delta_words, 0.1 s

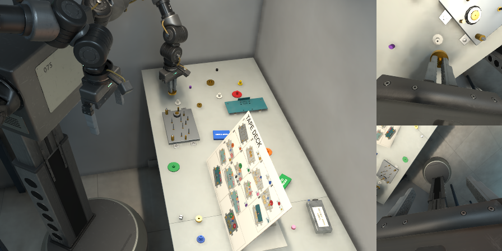R -200 677 694, 0 100 0, -40 0 -92, 110. L -64 1151 1353, 0 100 0, -76 0 -65, 11. Base. Camera 1231, 1 72 70, 100 -1 0

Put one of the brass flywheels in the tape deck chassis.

R left 1 L up 1 near 60 tipaway 0 close 10 B500500500
